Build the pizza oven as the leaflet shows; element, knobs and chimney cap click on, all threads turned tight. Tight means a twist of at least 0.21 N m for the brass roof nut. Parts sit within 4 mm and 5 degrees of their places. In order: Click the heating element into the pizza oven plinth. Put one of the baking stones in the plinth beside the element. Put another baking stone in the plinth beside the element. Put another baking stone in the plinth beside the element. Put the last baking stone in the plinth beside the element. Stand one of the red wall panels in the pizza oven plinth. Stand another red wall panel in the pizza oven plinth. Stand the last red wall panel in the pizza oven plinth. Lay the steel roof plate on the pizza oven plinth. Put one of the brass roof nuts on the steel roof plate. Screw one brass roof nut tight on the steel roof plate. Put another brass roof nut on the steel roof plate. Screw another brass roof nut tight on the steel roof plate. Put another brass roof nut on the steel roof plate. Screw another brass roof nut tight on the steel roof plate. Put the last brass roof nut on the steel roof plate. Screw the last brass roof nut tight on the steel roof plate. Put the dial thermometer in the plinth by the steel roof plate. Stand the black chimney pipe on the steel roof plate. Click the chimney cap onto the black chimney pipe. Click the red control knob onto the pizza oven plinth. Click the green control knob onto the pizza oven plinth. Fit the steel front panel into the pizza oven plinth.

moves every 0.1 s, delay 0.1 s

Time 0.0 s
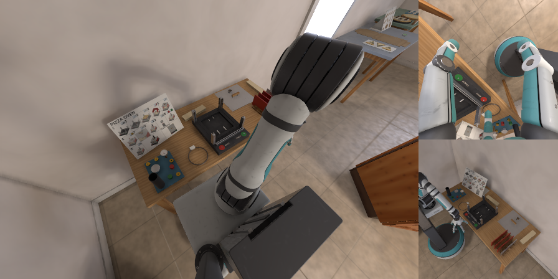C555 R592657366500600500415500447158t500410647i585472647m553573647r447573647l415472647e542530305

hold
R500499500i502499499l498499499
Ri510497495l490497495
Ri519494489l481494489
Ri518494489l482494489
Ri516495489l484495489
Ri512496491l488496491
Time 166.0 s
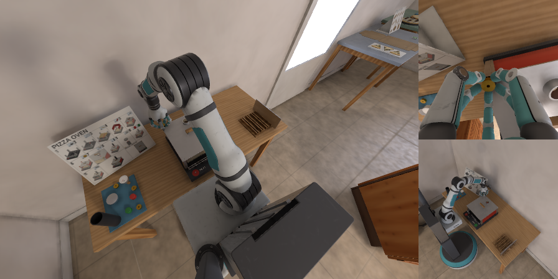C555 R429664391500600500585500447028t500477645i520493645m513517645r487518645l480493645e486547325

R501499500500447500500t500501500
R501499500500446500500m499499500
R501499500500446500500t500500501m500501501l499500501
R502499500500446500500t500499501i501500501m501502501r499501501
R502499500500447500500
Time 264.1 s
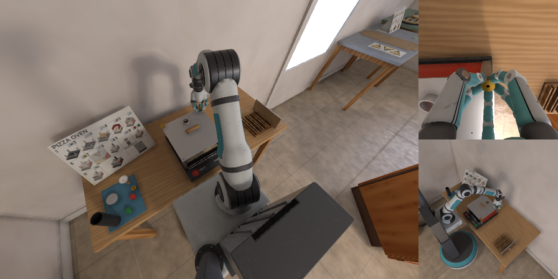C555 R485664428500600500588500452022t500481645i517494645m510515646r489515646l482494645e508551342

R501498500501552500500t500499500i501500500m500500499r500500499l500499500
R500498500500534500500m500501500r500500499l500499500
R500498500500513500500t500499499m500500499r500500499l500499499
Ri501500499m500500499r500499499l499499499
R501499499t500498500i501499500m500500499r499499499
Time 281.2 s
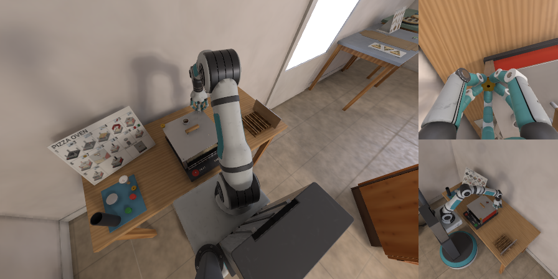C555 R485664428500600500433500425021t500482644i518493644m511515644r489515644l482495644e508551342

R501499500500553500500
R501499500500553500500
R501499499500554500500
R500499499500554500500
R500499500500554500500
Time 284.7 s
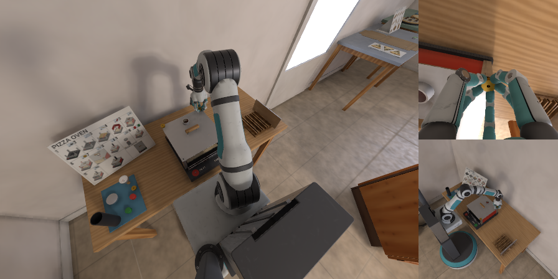C555 R485664428500600500599500489021t500482644i518496644m514512644r493516644l483494644e508551342

R501499499i479510485m478488485r509477484l518511487
Ri479509486l517513488
R501499499500499500500t500508496i488505493m489491493r506486492l510507494
R501498499500497500500t500501500i499500500m499499500r501498500l502500500
R501497499500496500500t500499500i501500500m501500500r501500500l500499500
R501498499m500501500r500500499
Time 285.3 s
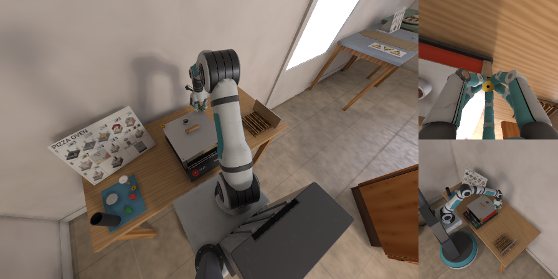C555 R485664428500600500600500495022t500481644i518496644m513513644r491517645l486488644e508551342

Rt500499499i500500499r499500499l500499499
Ri500500499m499501499r499500499l499500499
Rt500497499i502500499m501503499r498502499l497499499
Rt500497500r498502500
Rt500498500r499501500
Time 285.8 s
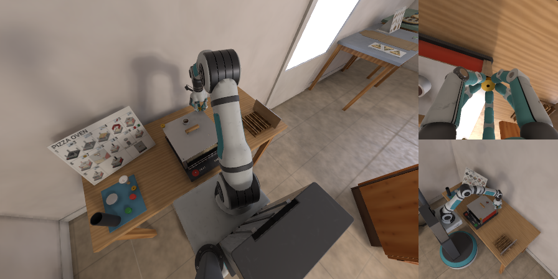C555 R485664427500600500600500497027t500478644i520496644m515515644r489519644l483486643e508551342

Rt500498501i503498501m501503501r498502501l496502501
Rt500497502i504497502m501504502r497502502l494504503
Rt500496502i504497502m501505502r496502502l494504503
Ri503497502r497502502l495503503
Rt500498501i502498501m500503501l496502501
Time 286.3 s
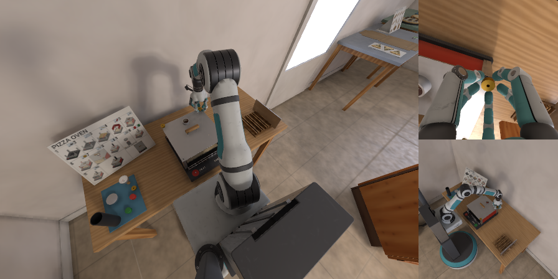C555 R485664428500600500600500497036t500474646i525493645m516520646r485521646l477490645e508551342

R501497499
R501491499r499501500
R500482498
R498470496500499500500
R495463491500497500500t500497500i503499500m502502500r498502500l497499500
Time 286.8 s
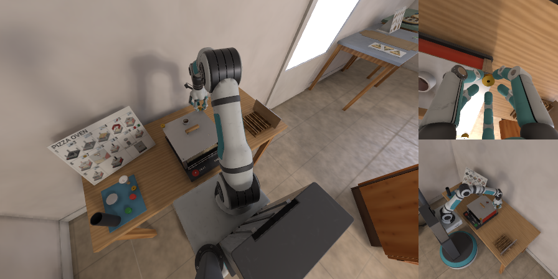C555 R485659427500600500600500497039t500472646i526492646m516522646r484523647l474491646e508549340

R487467480500493500500i504499500m502503500r498502500
R477479469500488500500t500497500r498502500
R470493459499483499500
R466504453499478499500
R464509450499475499500
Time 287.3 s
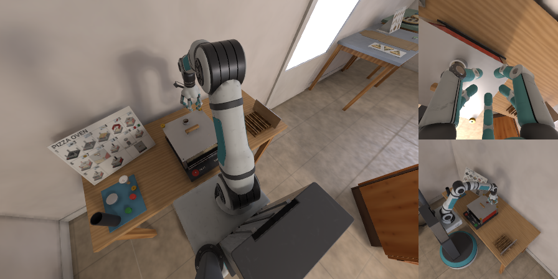C555 R474648412501600500598499519046t500469646i530491646m518525646r482525647l471490646e507541329

R463510450500473500500
R463510450500471500500
R464510449499469500500
R464509449499468500500
R463509449500468500500
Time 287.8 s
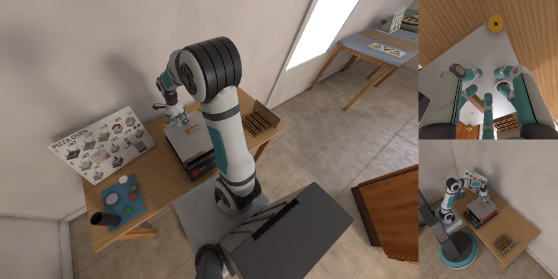C555 R453654386503600501574498567046t500469646i530490646m518525646r482525647l471490646e501536317

R464509449500467499500
R464509450499467499500
R464509450499467500500
R464510450500467500500
R464511450500467500500
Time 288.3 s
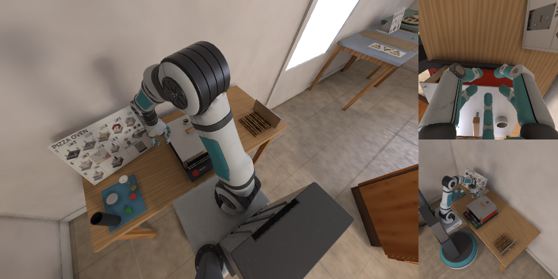C555 R433659359504600503522496598046t500469646i530490646m518525646r482525647l471490646e495534307

R464512450500467500500
R465512450500469500500
R465512450500470501500
R464512450500471501500
R464511450500473500500
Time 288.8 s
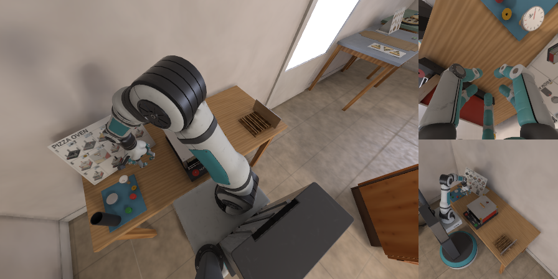C555 R413666332502600506463495593046t500469646i530490646m518525646r482525647l471490646e485537300

R464511450500475500500
R466513453499478501500
R471518460499483501500
R479522470500488501500
R489523483500494501500
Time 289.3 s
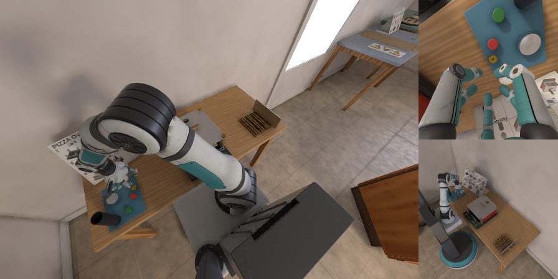C555 R394675308500600506430495571046t500469646i530490646m518525646r482525647l471490646e471544292

R496519493499498501500
R500511498
hold
hold
hold
hold
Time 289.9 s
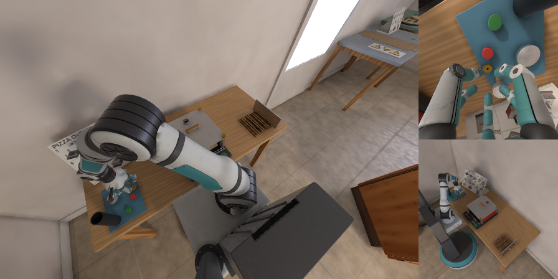C555 R392682305499600506427495568046t500469646i530490646m518525646r482525647l471490646e466548291

hold
R502499501
hold
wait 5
R501504499
R502512499
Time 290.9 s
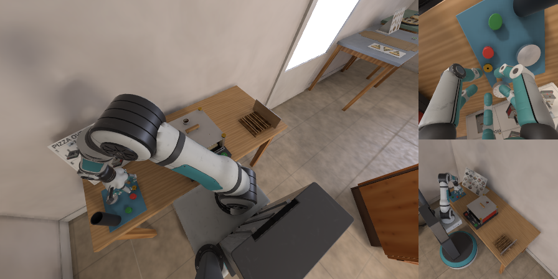C555 R392682305499600506427495568046t500469646i530490646m518525646r482525647l471490646e466548291

R502524500501499500500
R501532500
R501533500
R501529500t500501500i499500500m500499500r501499500
R502521500t500505500i496501500m498496500r503496500l504502500
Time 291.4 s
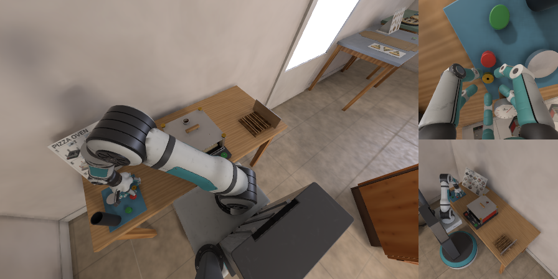C555 R392697305499600506426495568046t500469646i530490646m518525646r482525647l471490646e459555292

R502513500t500508500i492502500m496494500r505493500l507503500
R501505500t500511500i490503500m494492500r506491500l510503500
Rt500502499i497501499m498498499r502497499l503501499
R501499499t500506497i491503496m494492496r506492495l509503496
Rt500510495i485505493m491487493r510487492l514505493
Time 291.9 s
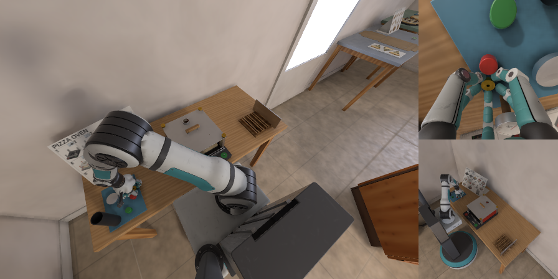C555 R392702305499600507426495568029t500478646i522493646m513518646r487518646l479493646e456559293

Rt500513495i483506492m489485492r511485491l517505492
hold
hold
Ri486504492l513506492
R501499500t500510494m490488491
hold
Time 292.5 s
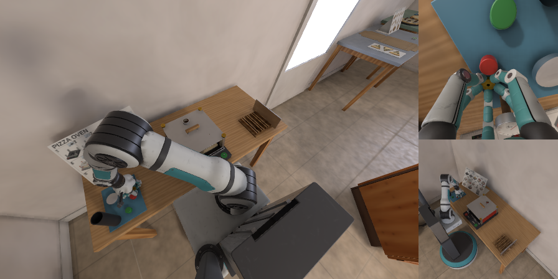C555 R392702305499600507426495568021t500481645i518494645m512515645r490514645l482494645e456559292

hold
R501492500
R501483500
R502469500i488502494m492489493l511504494
R502457500i488502494r503496497
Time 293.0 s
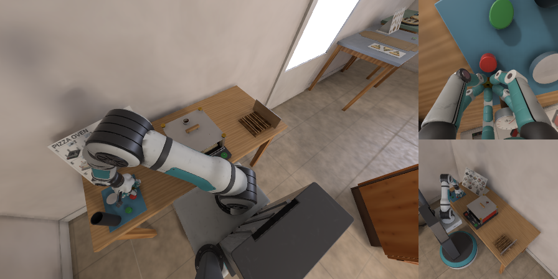C555 R392699305499600507426495568013t500483644i516497644m508514644r494508641l483496644e457557292

R504448500500498500500t500506498l513502493
R509447502500494500500t500502501i496501498m496494497r499502503l507502497
R523456508500483499500t500503499i494501496m495493495r500501501l509502495
R528471511499478499500t500492505i508497506m504505505r491513510l495498505
R517488507m504505504r491513509l495498504
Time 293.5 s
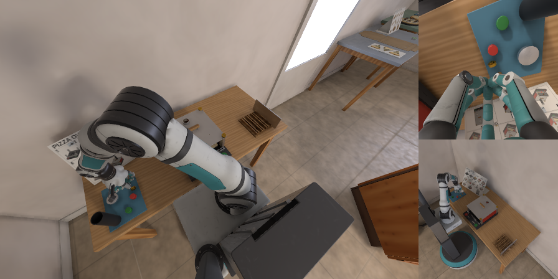C555 R397674307498600506419495558002t500489642i510497641m507510642r498502637l487496643e473543291

R504497502500496500500l495498503
hold
Ri501499500
R502499500
R501500499500499500500t500498500i502499500m502502501r498502501l498499501
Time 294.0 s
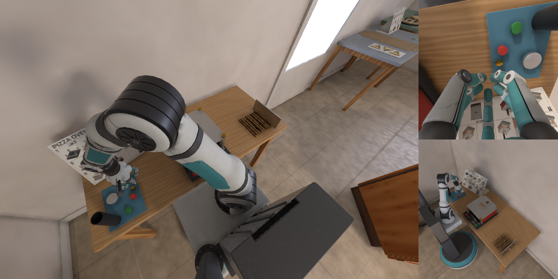C555 R400671308498600505412495548021t500481647i518494647m511515646r489515646l482494646e477540292

R498504494500496500500t500494500i506498500m504505500r496505500l495498500
R495509488499490500500t500491500i509497500m506507500r495507500l492497500
R492515481498481499500i507498500r496506500l493498500
R490521477497474498500
R490528478497472498500
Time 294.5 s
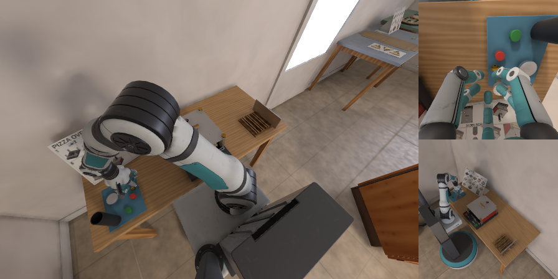C555 R398675304498600504406497533036t500473647i525492646m515521646r485521646l476492646e473542291

R492531482498475498500m500501500
R495527488499485499500
R498520492
R500510496
R501503498
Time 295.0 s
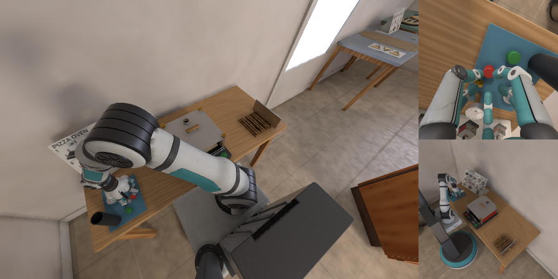C555 R394689296501600500400501499040t500472647i526492647m516523646r484522647l474492647e462551289

hold
R502499500
hold
hold
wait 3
R501505500
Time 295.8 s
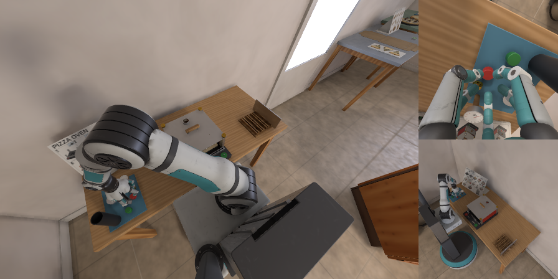C555 R394691295500600500400500500040t500472647i526492647m516523646r484522647l474492647e462552289

R502511500
R502517500
R502520500t500502500i498501500m499499500r501499500l502501500
R502518499t500505500i495502500m498496500r503496500l505502500
R501512499t500505500
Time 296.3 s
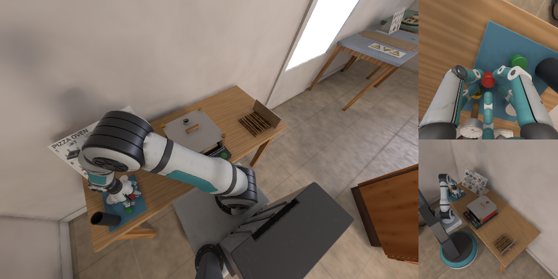C555 R394699295500600500400500500039t500473647i526492647m516522646r484522647l474492647e458556289

R501505500t500505500i495501500m497496500r503496500l505502500
Rt500505500i495501500m497496500r503496500l505501500
R501499500m497496500
Rt500502499i496501498m498497498r502497498l504501498
Rt500506496i490503494m495493495r506492494l510503494
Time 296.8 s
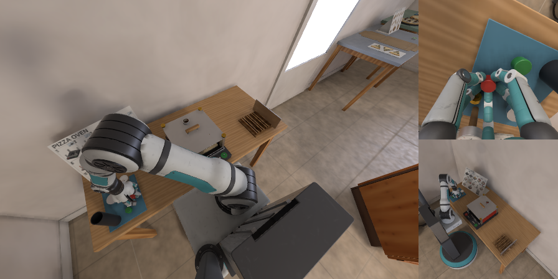C555 R394702295500600500400500500027t500479647i520493647m513518647r487518647l480494648e456558289

Rt500510494i485505491m492489492r509488491l515505491
hold
Rr508489493
R502498500
R504496498
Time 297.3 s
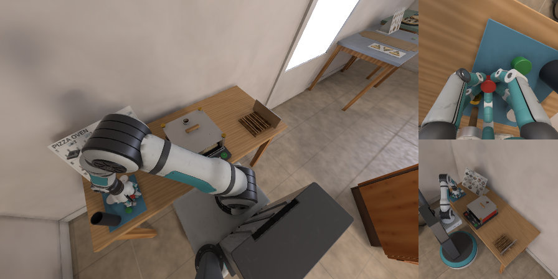C555 R394702295500600500400500500025t500480646i519494646m512517645r488516645l481494646e456558289

R508493496
R516494492
R521497489
R519501490
R514504493
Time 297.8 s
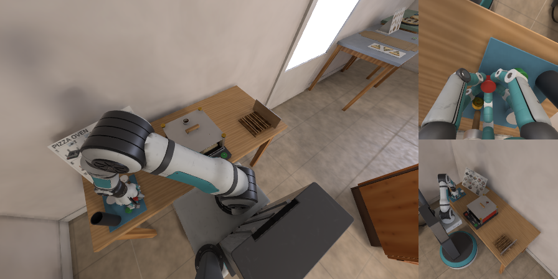C555 R401700291500600500400500500025t500480646i519494646m512517645r488516645l481494646e459554288

R508504496
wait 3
Rt500504498i493502496m496495497r504495497l507502496
Rt500499500i499500500m500499500r500499500l501500500
Ri501500500m500501500r500501500l499500500
R502499500m500501500r500501500
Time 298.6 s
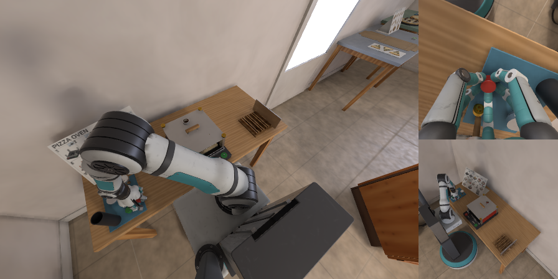C555 R403701290500600500400500500027t500479646i520493646m513517646r487517646l480493646e460554287

Rt500499500i501500500m500501500r500501500l499500500
R501499500m501501500r499501500
Rt500496499i504498499m503503499r497503499l496499499
hold
Rt500497500i504499500m502502500r498502500l496498500
Rt500498501i503499501m501502501r499502501l497499501
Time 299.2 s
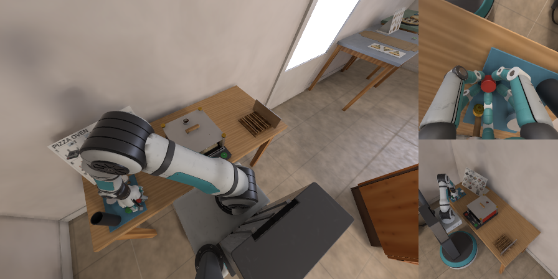C555 R403701290500600500400500500035t500475645i524492646m515521645r485520645l476493646e460554287

Rt500498501l498499501
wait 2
R501494500r500501500
R501488501t500498500i502499500m502502500r499502500l498499500
R500481505500501502500t500494500i505498500m504505500r496505500l494498500
R499478511501503503500t500491500i508497500m505507500r495507500l491497500
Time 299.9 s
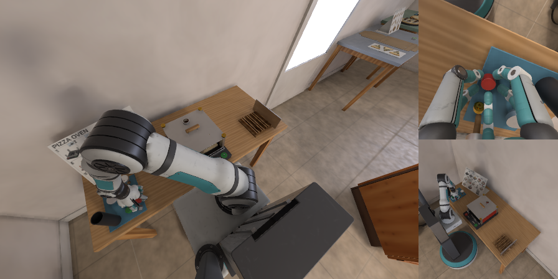C555 R403699290500600500400500500039t500472646i526491647m516522646r484522646l474492647e461552287

R496483523502505504500i507498500r495506500
R493491532502507505500
R491497537502508506500m502502500
R491499536503507506500
R492500529503505505500i501500500
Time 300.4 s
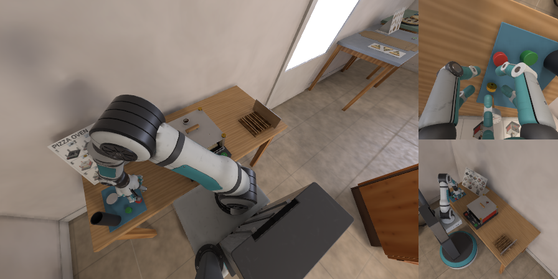C555 R400693303492600503401492510057t500463646i534489647m521529646r479529646l465489647e465548292

R494500520502503503500
R497500510
R500500503
hold
R501499500
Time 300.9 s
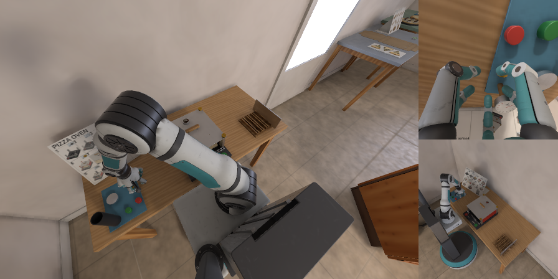C555 R397693313488599506402487515058t500463646i535489647m522530646r478529646l465489647e465550296

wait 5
R501503500
R501508500
R501512500
R501513499
R503509497
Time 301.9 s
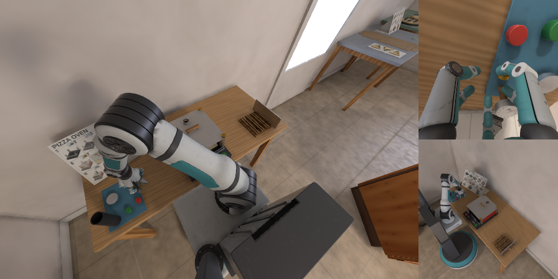C555 R396697313488599506402487514058t500463646i535489647m522530646r478529646l465489647e463552296

R505504494
R508501493
R508499493
R506496493
R505492494500502500500t500501500i498500500m499500500r501499500l502501500
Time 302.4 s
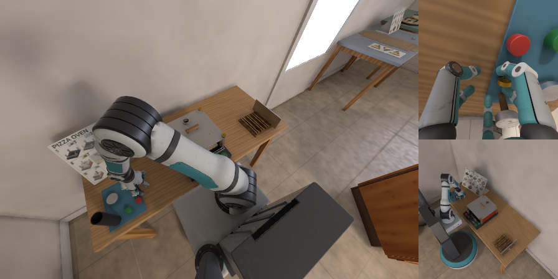C555 R399700310488599506402487515058t500463646i535489647m522530646r478529646l465489647e462552295

R503485496499507499500t500505500i495501500m497497500r503497500l505502500
R501478496498513498500t500508500m495494500r505494500
R498476495497520497500t500504500i495502500m495493500r503497500l505501500
R496479494496525496500t500504500i495502500m498497500r502496500l505501500
R492483492496527496500t500503500i495502500m498497500r502496500l505501500
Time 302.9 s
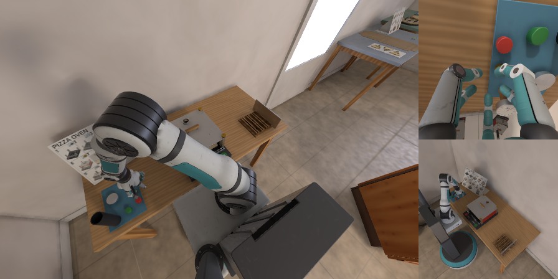C555 R399691308492599506406490533046t500470646i531490647m518525646r482525646l469490647e466548293

R491487489496526496500t500508497i489504495m494491496r507490496l511504495
R491491489496521497500t500501500i499500500m500500501r501500500l501501500
R493493491497515498500t500502500i496501499m498497499r502497499l504502499
R496495495498508499500t500511495i485505492m491488492r509488492l515505492
R499497498499503500500t500499501i502499501m501501501r499501501l498499501
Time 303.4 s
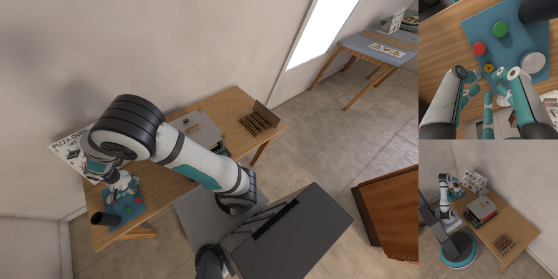C555 R395685303499600501427499569036t500474646i524492645m515521646r485521645l476492645e465549292

hold
Ri510497505r494508505
hold
hold
hold
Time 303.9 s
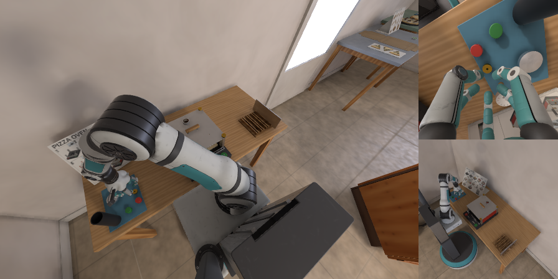C555 R394685302500600500429500571038t500473647i525492646m516521647r484521646l475492646e465549292

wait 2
R502504499500499500500
R502510498500497500500
R503520498500495500500
R502528498500494500500
R502529499
